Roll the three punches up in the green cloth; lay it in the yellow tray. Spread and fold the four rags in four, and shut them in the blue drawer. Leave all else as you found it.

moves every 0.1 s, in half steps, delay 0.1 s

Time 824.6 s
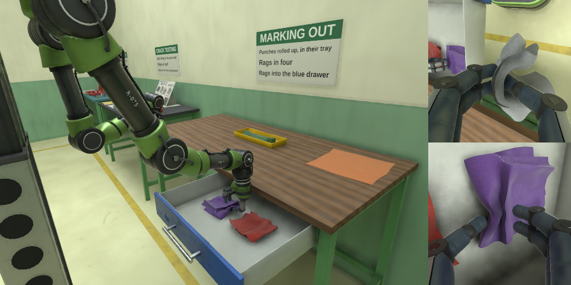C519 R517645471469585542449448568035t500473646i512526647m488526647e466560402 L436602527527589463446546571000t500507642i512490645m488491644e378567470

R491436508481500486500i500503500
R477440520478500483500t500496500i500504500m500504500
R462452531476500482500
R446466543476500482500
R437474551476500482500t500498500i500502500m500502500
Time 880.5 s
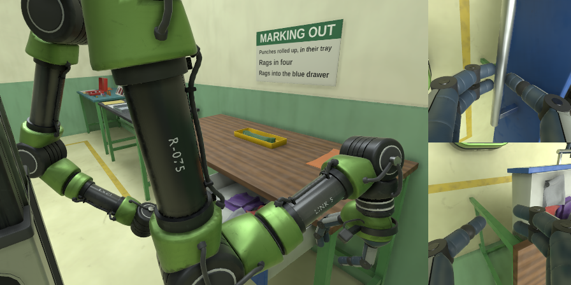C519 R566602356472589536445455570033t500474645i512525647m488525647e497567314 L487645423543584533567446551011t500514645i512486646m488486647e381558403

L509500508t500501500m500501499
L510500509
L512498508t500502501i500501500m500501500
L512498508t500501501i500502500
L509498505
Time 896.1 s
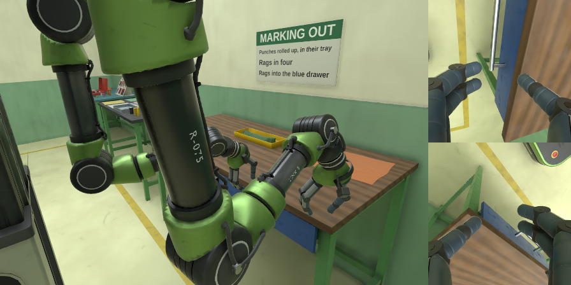C519 R571597391491598515401493491046t500468646i512531647m488531647e501566322 L530605449526595519576468557046t500532646i512469647m488469646e423568399

R506496556495458482500t500499500i500501500 L525460509487500518500i500499500m500499500
R507496555493456483500i500501500m500501500 L527466511487500518500t500501500i500499500m500499500
R510496555493456483500t500499500 L532474515488500516500
R511498553492456485500t500499500i500501500m500501500 L535478518489500515500i500499500m500499500
R514498550492458485500 L536482519491500513500
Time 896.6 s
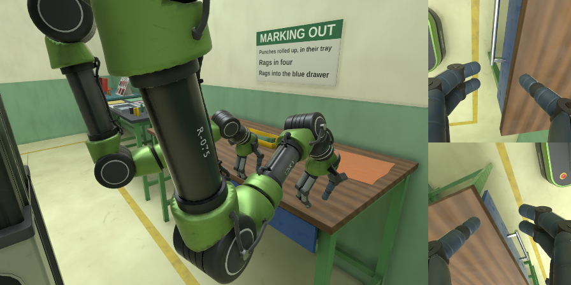C519 R573597402499600509408503462048t500467646i512532647m488532647e503565327 L535599451514598510578483560048t500533646i512468647m488468646e437566404

R514498547492460485500 L535484521492500512500
R512498538494468489500 L528488517495500509500
R507498528497476492500 L520492513496500507500
R504498517497486494500 L510494507
hold
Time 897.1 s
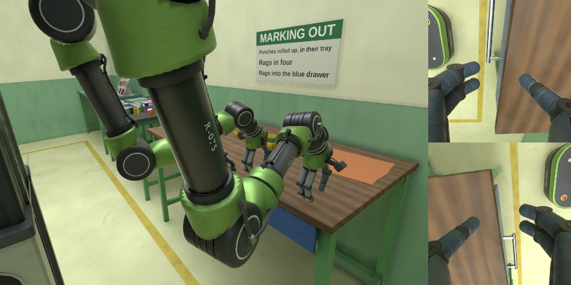C519 R576597410506600505419508441049t500466646i512532647m488532647e506564331 L541597455507600505579491560049t500533646i512468647m488468646e446564409

hold
L500498500
hold
hold
hold
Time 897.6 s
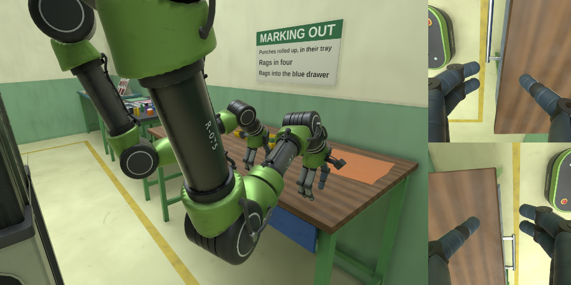C519 R576597411507600505420508440049t500466646i512532647m488532647e506564332 L542597455506600505579492560049t500533646i512468647m488468646e447564409

hold
R497498497
R496498499
hold
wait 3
B504500500
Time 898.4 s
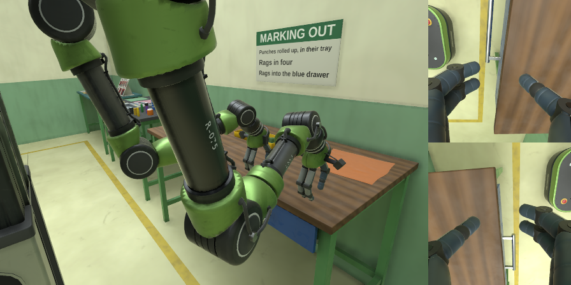C519 R576597411507600505420508440049t500466646i512532647m488532647e506564332 L542597455507600505579492560049t500533646i512468647m488468646e447564409

B510500500
B519500500
B526501500
B533501500
B539501500
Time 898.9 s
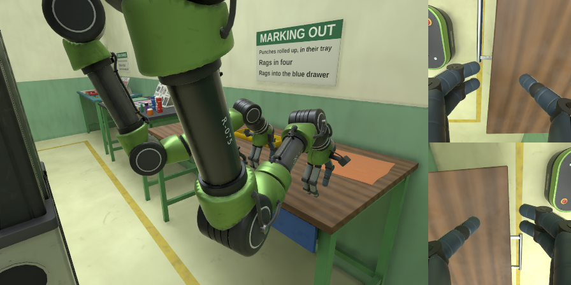C519 R584596417507600505420508440049t500466646i512532647m488532647e514564339 L550596462507600505579492560049t500533646i512468647m488468646e456564416

B545501500
B549501499
B553501499
B555501500
B557501500
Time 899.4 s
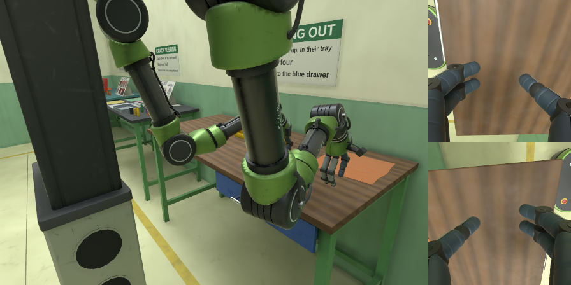C519 R605596434507600505420508440049t500466646i512532647m488532647e535564355 L571597478507600505580492560049t500533646i512468647m488468646e477564432

B557501500
B557501499
B556501499
R497498497 B553501500
B549502500
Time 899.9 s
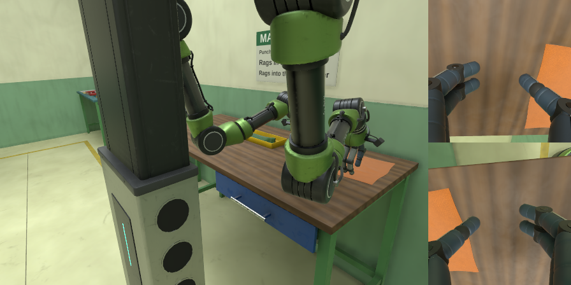C519 R629597452507600505420508440049t500466646i512532647m488532647e559564373 L595597497506600505580492560049t500533646i512468647m488468646e500564451

B545501500
B540501500
B533501500
B526501499
B519500500
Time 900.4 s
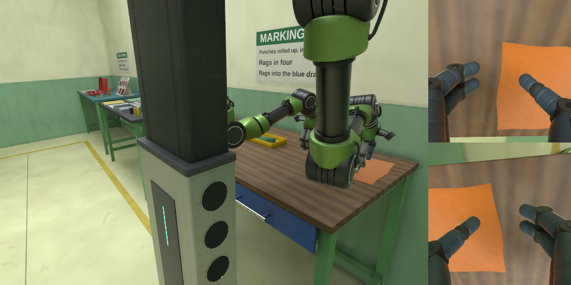C519 R645597465507600504420508440049t500466646i512532647m488532647e574564386 L611597509506600505580492560049t500533646i512468647m488468646e516564463

B512500500
hold
hold
hold
hold
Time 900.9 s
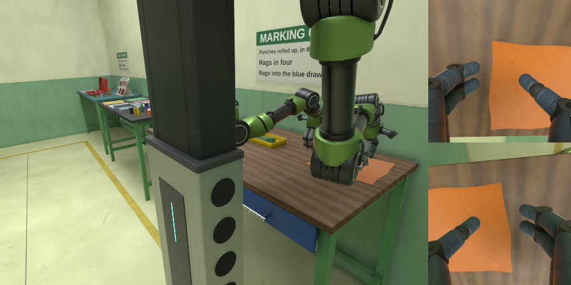C519 R647596466507600505420508440049t500466646i512532647m488532647e577564388 L613596511507600505580492560049t500533646i512468647m488468646e518564465

hold
R503502503 L503502503
R510506507 L509506505
R519512515499500501500 L518512513499500501500
R537524525 L534522522
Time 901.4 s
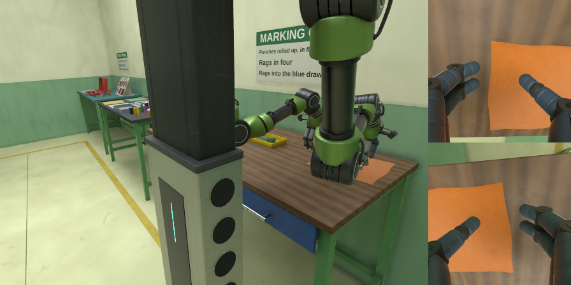C519 R648597467506600504420508440049t500466646i512532647m488532647e578563389 L615597512506600505580492560049t500533646i512468647m488468646e519564466

R550532537497500503500 L549532533497500503500
R560538543499500504500 L559538539497500503500
R565542547497502506500 L560542543496500504500
R566542546 L560542543
R566540546497502503500 L560542543497498503500
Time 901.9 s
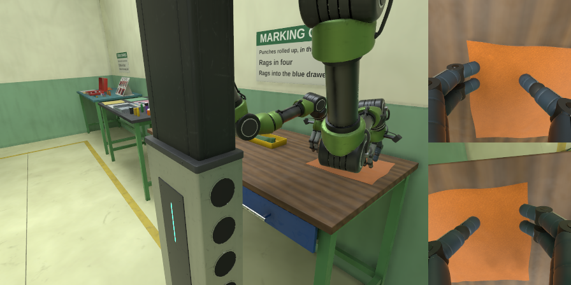C519 R660605476503600502420504441049t500466646i512532647m488532647e587558399 L625605520503600502580496560049t500533646i512468647m488468646e531559472

R565540545497500503500 L559540542497498503500
R563540546497500503500 L559540542497498503500
R562540545499500504500 L557540541499500504500
R557538541 L555540538499500504500
R541536529499500501500 L540536528
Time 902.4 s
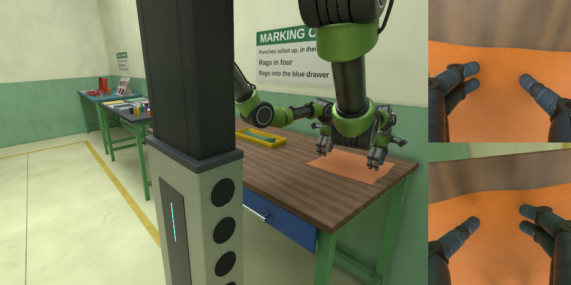C519 R672614485500600500419500441049t500466646i512532647m488532647e600547411 L637614528500600500579500561049t500533646i512468647m488468646e545549480

R525530517 L524530516
R510524507 L509522505
R501516501 L500516500
L499508499
hold
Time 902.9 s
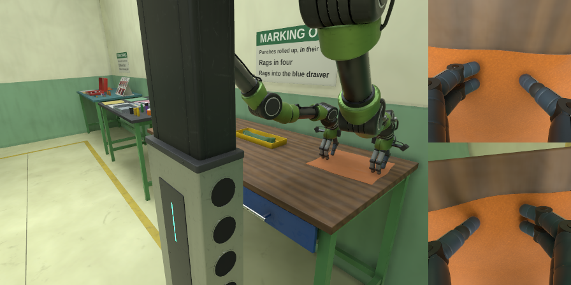C519 R676619488500600500419500441049t500466646i512532647m488532647e605541415 L640619530500600500579500561049t500533646i512468647m488468646e550544482

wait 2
R497500497 Li500501500
R497502497i500499500m500499500 L497502500
R497504497 L497504500
L499506499
R499506499t500501500
hold
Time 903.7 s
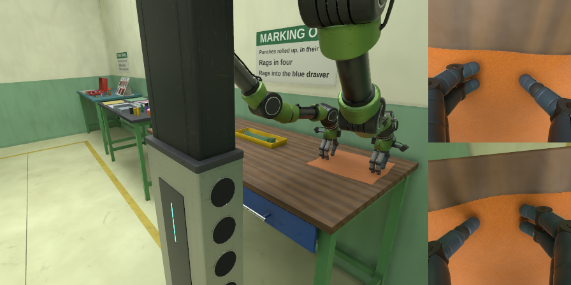C519 R676619488500600500420500441049t500466646i512532647m488532647e605541416 L641619530500600500579500561049t500533646i512467647m488468646e551543483

hold
Lm500501500
Li500502500
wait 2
Rt500503500i500498500m500498500 L497508500t500497499m500502500
Rt500507499i500495499m500495499 Lt500493498i500505499m500505499
R499508499t500511498i500491499m500491499 Lt500489498i500508499m500508499
Rt500510498i500491499m500491499 L497506500t500490498i500509499m500509499
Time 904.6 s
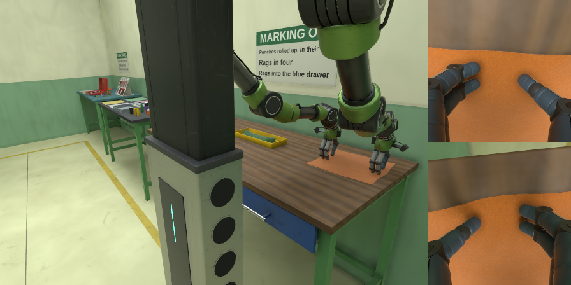C519 R676619488500600500419500441042t500470645i512530646m488530646e605540416 L641619530500600500579500561043t500529644i512469646m488470646e551543483

Rt500510498i500491499m500491499 Lt500489498i500510499m500510499
Rt500505499 Lt500493499
Rt500502500i500497500m500497500 Lt500497500
Rt500499501i500499501m500499501 L499506499t500500501i500502501m500502501
Rt500498501i500500501m500500501 Lt500502501m500500501
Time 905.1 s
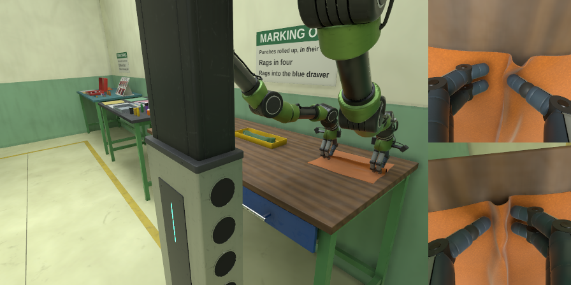C519 R676620488500600500419500441023t500480643i512521645m488521645e605540416 L641620531500600500579500561021t500518643i512480644m488480644e551543483

R499506499t500497501i500501501m500501501 L499506499t500502501i500499501
Rt500498501 Lt500502501i500499501m500499501
Rt500497501i500502501m500502501 Lt500504501i500497501m500497501
Rt500499501i500501501m500501501 L500506500t500504502i500498502m500497502
R500508497t500502500i500498500m500498500 Li500498502
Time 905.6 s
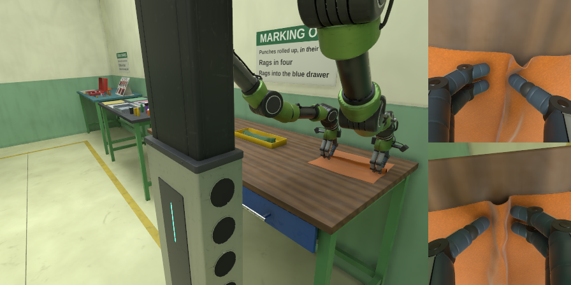C519 R676619488500600500420500441026t500479644i512522645m488522645e606540417 L641619531500600500579500561024t500521644i512479645m488480645e552543483

Rt500506498i500495499m500495499 L500508500t500501501i500499501m500499501
R500508497t500511497i500491498m500491498 Lt500494499i500503500m500503500
R499508499 L499508499t500490497i500507499m500507499
Rt500505499
R500506500t500503500i500497500m500497500 L497506500t500491497i500508498m500508498
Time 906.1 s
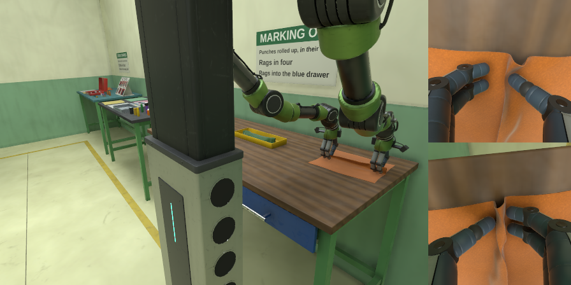C519 R676620488500600500419500441008t500488642i512514644m488514644e606539417 L641619531500600500579500561016t500515643i512482645m488482645e552542483

R499506499t500500501i500499501m500499501 Lt500495499i500505499m500505499
Rt500497502i500501502m500501502 Lt500499500i500502500m500502500
R497508497i500502502m500502502 L497504500t500503502i500499502m500499502
Rt500496502 L499506499i500498502
R497508497t500496502i500503502m500503502 Lt500504502i500497502m500498502
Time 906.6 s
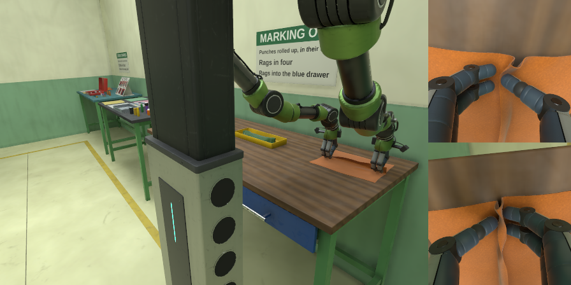C519 R677620489500600500420500441007t500489643i512513644m488512644e606539417 L641620531500600500579500561007t500511643i512487644m488487645e552542483

Rt500495502
L497510500t500502501m500498501
Rt500496502i500503502m500503502 Lt500502501m500498501
Rt500496502i500504502m500504502 Lt500503501i500497501m500497501
R497508497t500498501i500502501m500502501 L496508499t500501501i500498501m500499501
Rt500501500i500499500m500499500 L497508500t500498499i500501500m500501500
Rt500504499i500497500m500498500 Lt500495499i500503500m500503500
Rt500503499i500498500
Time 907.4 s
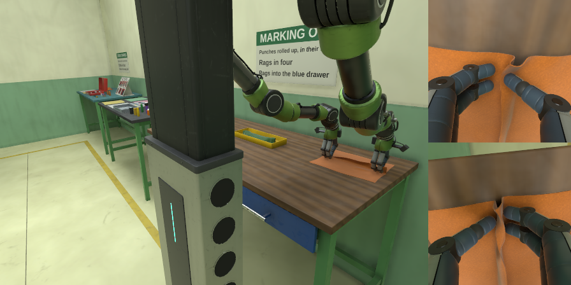C519 R677619489500600500420500441009t500487644i512513645m488513645e606539417 L642619531500600500579500561010t500513644i512486645m488486645e552542484

Rt500506498i500495499m500495499 Lt500493497i500505499m500505499
R500508497t500507497i500495498m500494498 Lt500491496i500507498m500507498
Rt500511495i500491497m500491497 Lt500489495i500509497m500510497
Rt500510496 L499506499
Rt500512495i500491497m500491497 L497506500t500489495i500510496m500510496
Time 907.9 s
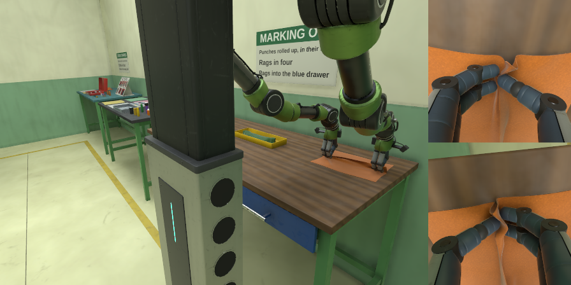C519 R677620489500600500420500441000t500493641i512508643m488507643e607538417 L642620531500600500579500561000t500506641i512491644m488491644e552542484

Rt500512494i500490496m500490496 L497508500t500488494m500511496
R500506497t500512494 Li500511496
Rt500512494 L497508500
Ri500490496
R500508497
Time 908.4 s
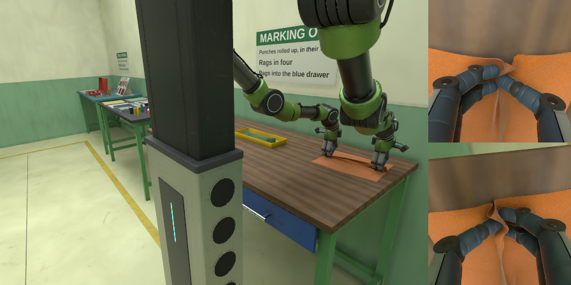C519 R677620489500600500420500441000t500494641i512507643m488507643e607538418 L642620531500600500579500561000t500505641i512492644m488492644e553541484

Lt500488494
hold
Rt500512494
Lm500511496
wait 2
R498502496 L497502500
R498496496 L497496500
R498488496 L497488500
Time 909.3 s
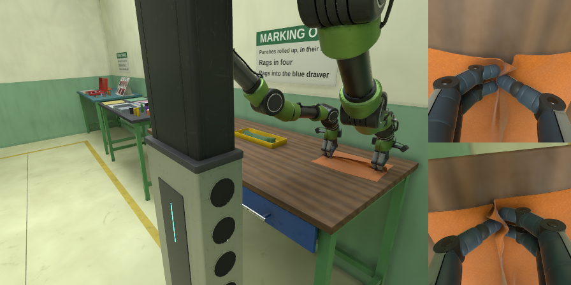C519 R677620489500600500420500441000t500494641i512507643m488507643e607538418 L642620531500600500579500561000t500506641i512492644m488492644e553541484

R498480496 L496480499
R497474497i500490496m500490496 L496474499t500487494m500511495
R497470497t500512494 L494472497i500511495
R497472497i500490496 L496470499
R497472497 L496472499i500512495m500512495
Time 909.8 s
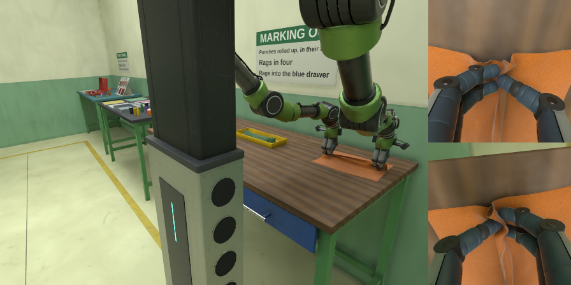C519 R677616489500600500420500441000t500495641i512507644m488507643e605541416 L642616531500600500579500561000t500505641i512492644m488492644e551543483

R499474499m500489496 L499474499
R500474497 L499476499t500487493
R500474497t500513494i500489496 L499476499
R498478496 L497478500
R497484497 L496484499
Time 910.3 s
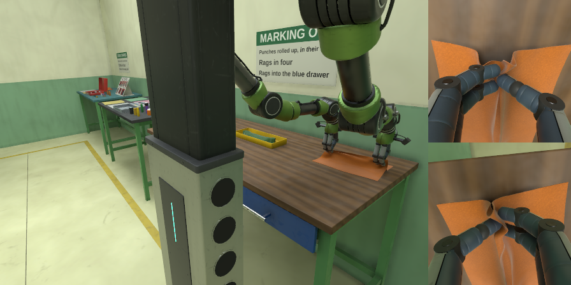C519 R677611489500600500419500441000t500494642i512506644m488506644e605542415 L642611531500600500579500561000t500505642i512492644m488492645e550544483

Rt500514493i500489495m500488495 L497490500
hold
Ri500488495
hold
hold
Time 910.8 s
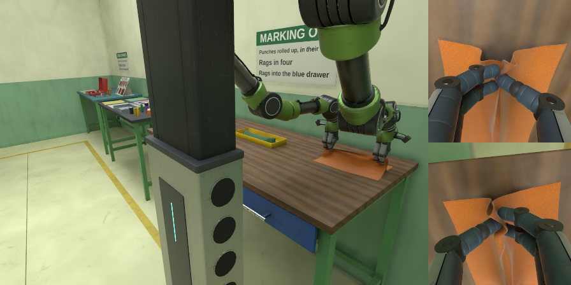C519 R677610489500600500420500441000t500494642i512506644m488506644e604542415 L642610532500600500579500561000t500505642i512492644m488492645e550544483

R500490497 L497490497
R499480499t500515492 L497482497
R499468499 L499470499
R499460499 L499460501
R499454499 L499454501
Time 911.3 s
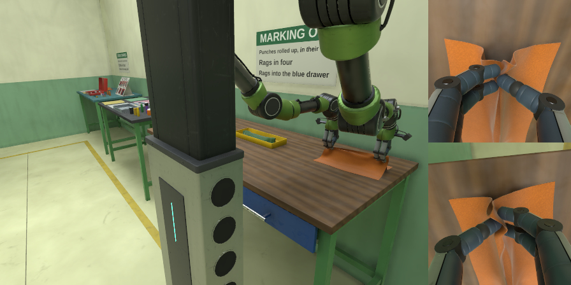C519 R677606489500600500420500441000t500494642i512506645m488506644e604542415 L642606531500600500579500561000t500505642i512492644m488492645e550544482

R499452499 L499450501
R499450499 L500450500
R499450499 L500450500
R499450499 L500450500
R499450499 L500450500
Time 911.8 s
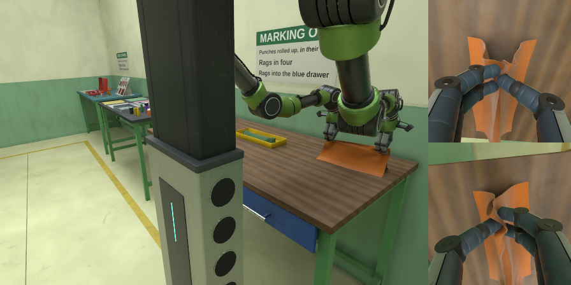C519 R677597489500600500419500441000t500494642i512506645m488506644e604542415 L642597532500600500579500561000t500505642i512492644m488492645e550544483

R499448499 L500452500
R499448499 L500450500
R499448499 L500452500
R499450499 L499452499
R499458499 L499458499
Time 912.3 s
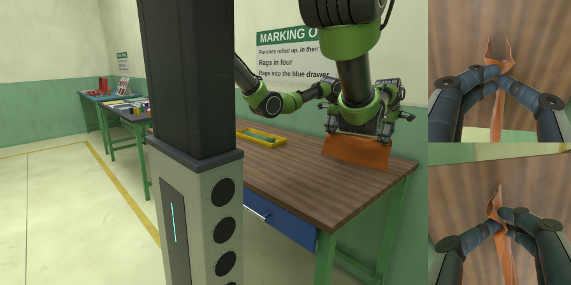C519 R677587489500600500420500441000t500494642i512506645m488506644e604542415 L643588532500600500579500561000t500505642i512492644m488492645e551543483

R499466499 L499464499
R499478499
hold
hold
hold
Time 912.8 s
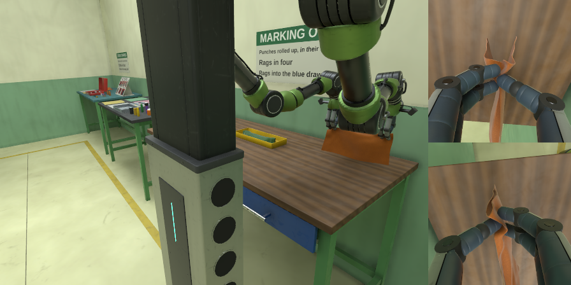C519 R677583489500600500419500441000t500494642i512506645m488506644e605541416 L643583532500600500579500561000t500505642i512492644m488492645e552542483

hold
hold
hold
L497496500
hold
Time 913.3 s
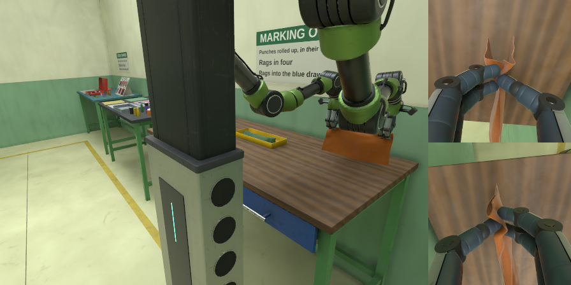C519 R677583489500600500419500441000t500494642i512506645m488506644e605541416 L643583532500600500579500561000t500505642i512492644m488492645e552542483

hold
hold
hold
L497498497
hold
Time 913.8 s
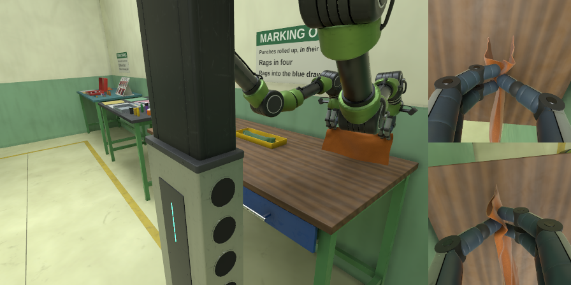C519 R677583489500600500420500441000t500494642i512506645m488506644e605541416 L643583532500600500579500561000t500505642i512492644m488492645e552542483

hold
R491502492501500499500 L491504495501500499500
R484508485503500497500 L484508488501500496500
R472516477505500494500 L472516480504500493500
R462522471507500493500 L465520474505500491500
R457526467508502491500 L459526468508500491500
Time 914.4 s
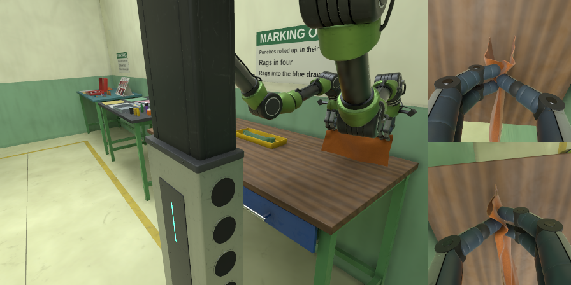C519 R675585487502600502420502441000t500494642i512506645m488506644e601546412 L641585530502600501579498561000t500505642i512492644m488492645e547547481

R454530464508502488500 L457530467509500490500
R456532466508500488500 L457532467508500488500
R456534466509500487500 L457534467509500487500
R456534466509500487500 L457534467509500487500
R456534466509500487500 L456534466509500487500
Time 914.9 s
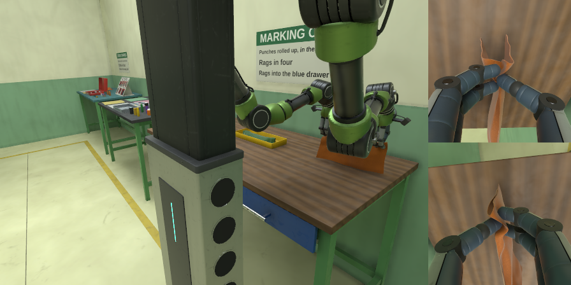C519 R667591481510599507420512441000t500494642i512506645m488506644e590556401 L633591524510599507579488560000t500505642i512492644m488492645e535556473

R456534466509500487500 L456534466509500487500
R457536467509500487500 L456534466511500488500
R457536467511500488500 L456536466509500487500
R457536467511500488500 L457536467509500487500
R457536467511500485500 L457536467511500485500
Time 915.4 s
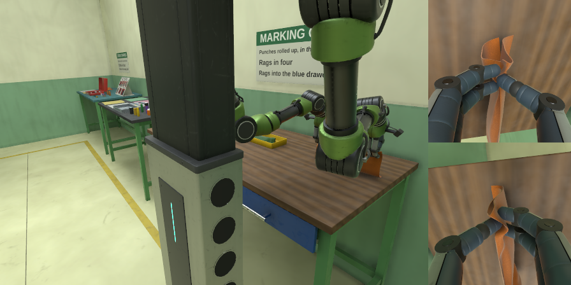C519 R659598475518597514421523443000t500495642i512506645m488506644e579563390 L625598517518597514577477559000t500505642i512492644m488492645e520563466

R456536468511500485500 L457536467511500485500
R456538468512500484500 L457538467512500484500
R456536468512500484500 L457538467512500484500
R456538466512500484500 L457538467512500484500
R457536467512500484500 L457538467513500482500
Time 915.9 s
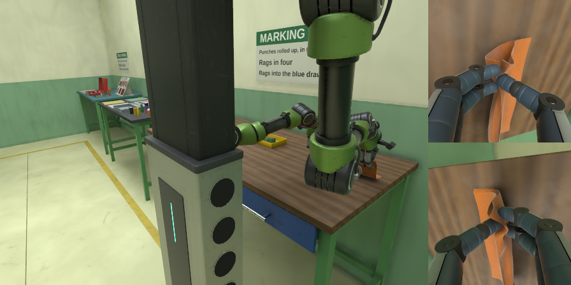C519 R651606468528593521424536445000t500495642i512506645m488506644e568567377 L617606511528593521574464557000t500505642i512492644m488492645e505567459

R457538467513500482500 L457538467513500482500
R457538467513500482500 L454536467513500482500
R456538466513500482500 L456536466512500484500
R457536467512500484500 L457536467512500484500
R463532472509500487500 L463532472511500488500
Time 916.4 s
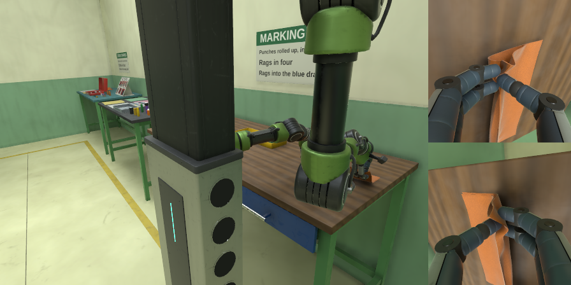C519 R643613462539587529429549449000t500495642i512506645m488506644e559568365 L609613505539587530569451554000t500505642i512492644m488492645e491568454

R471526479508500491500 L472526477508500491500
R479516487 L482516487
R490508493503498497500 L491508492
hold
hold
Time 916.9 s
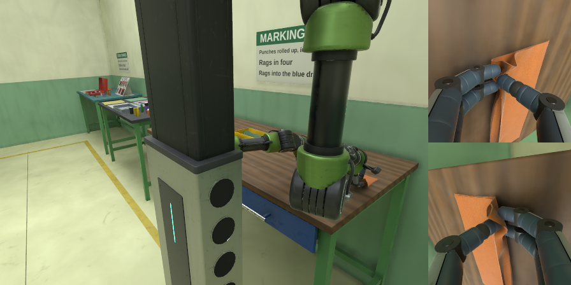C519 R638617459543584533432555451000t500495642i512506645m488506644e556567360 L605617502543584533566446551000t500505642i512492644m488492645e486567453

hold
hold
R497496497t500512494i500490495m500489495 Lt500488494i500511495m500511495
Rt500510495i500492496m500491496 L497496497t500489495i500509496m500510496
R497496497t500506498i500495498m500495498 Lt500494498i500506498m500506498
R497494497t500496501i500503500m500503500 L496494499t500504501i500498500m500498500
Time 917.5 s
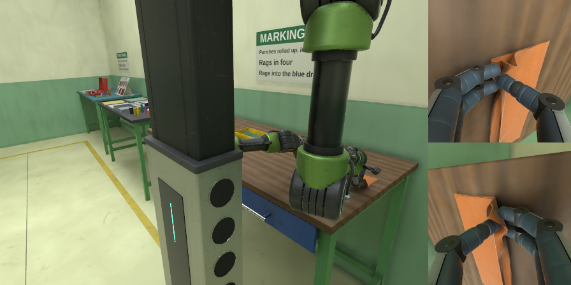C519 R638617459543584533432555451000t500494642i512506645m488507645e556567360 L605617501543584533566446551000t500505642i512492645m488492645e486567453

R497494497t500490503i500508502m500508502 L496494499t500510504i500493502m500493502
R496494499t500489503i500508502m500508502 L496494499t500512504i500492502m500492502
R496494499t500489503i500509502m500509502 L497494497t500511503i500491502m500491502
R494494497t500494501 L496494496t500506501i500495501m500495501
R494492495t500495500i500505500m500505500 L494492495t500504500i500495500m500495500
